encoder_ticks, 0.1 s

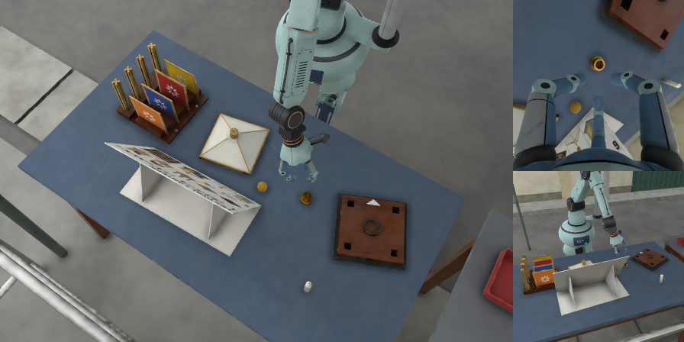R joints -13 32 112 40 25 -37, 455 184 128, 9 32 -94, 96 22 17, 41, tips 0 -29 146, 24 14 146, -25 15 146. Torso joints 290. Base. Camera 1076 368 1404, -39 -22 -89, -48 88 0
1902,2407,3326,2500,2333,1626,41,0,-29,146,24,14,146,-25,15,146,290,0,0,2048

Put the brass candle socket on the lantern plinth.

1894,2446,3309,2543,2318,1576,42,0,-29,146,25,14,146,-25,15,146,290,0,0,2048
